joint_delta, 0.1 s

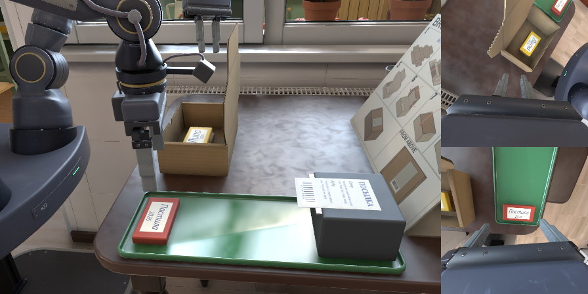R joints -24 24 -12 95 -16 67 10, 456 -158 116, 0 0 -100, 18 -98 0, 110. L joints 12 17 3 82 5 78 -70, 481 264 189, 8 -42 -90, -87 -47 13, 27. Torso joints 349. Base. Camera 630 -631 410, -12 87 -48, 99 13 -3

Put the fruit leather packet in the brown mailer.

R508502480516504475556500 B500500500
